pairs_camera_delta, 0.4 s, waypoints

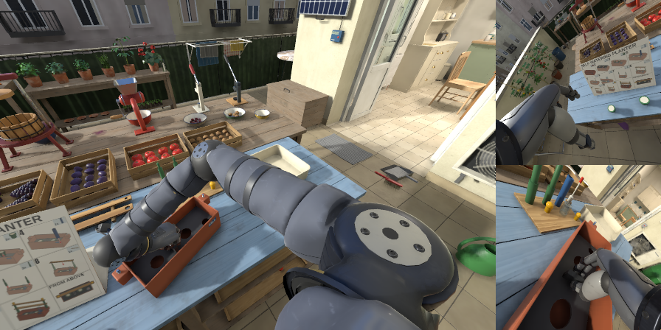R -262 268 638, 4 72 69, 52 -60 60, 6, tips 16 36 124, 25 57 125, 6 57 125, -10 43 56, -22 42 51. L -542 253 15, 0 76 65, 78 41 -47, 91, tips 15 7 124, 23 -97 126, 6 -101 125, -10 -40 67, -22 -39 60. Base. Head -46 40. Camera 680, 0 -76 -65

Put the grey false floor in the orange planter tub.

R: position x=-1 y=-6 z=-5 rotation rx=+0.0 ry=+0.0 rz=-0.1 grip=+9 thumb thumb_x=-1 thumb_y=-5 thumb_z=+0 index index_x=-3 index_y=+6 index_z=+0 middle middle_x=+0 middle_y=+6 middle_z=+0 ring ring_x=+0 ring_y=+0 ring_z=+0 little little_x=+0 little_y=+0 little_z=+0 | L: position x=+14 y=+30 z=+83 rotation rx=-0.2 ry=+3.1 rz=+2.6 grip=-23 thumb thumb_x=+0 thumb_y=-13 thumb_z=+0 index index_x=+1 index_y=+10 index_z=+0 middle middle_x=+0 middle_y=+13 middle_z=+0 ring ring_x=+0 ring_y=+0 ring_z=-1 little little_x=+0 little_y=+0 little_z=-1 | base forward=+0 left=+0 turn_left=+0.0
